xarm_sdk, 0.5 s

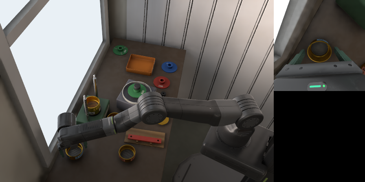R 693 432 32, 0 -1 -100, -56 -83 1, 102. Camera 124 905 1250, 31 -59 -75, -87 -50 3
arm.set_servo_cartesian([693.1, 432.4, 31.8, 179.6, -0.2, -33.9])
arm.set_gripper_position(788)

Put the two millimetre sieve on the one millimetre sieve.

arm.set_servo_cartesian([693.5, 432.8, 54.3, 179.7, -0.3, -33.9])
arm.set_gripper_position(510)
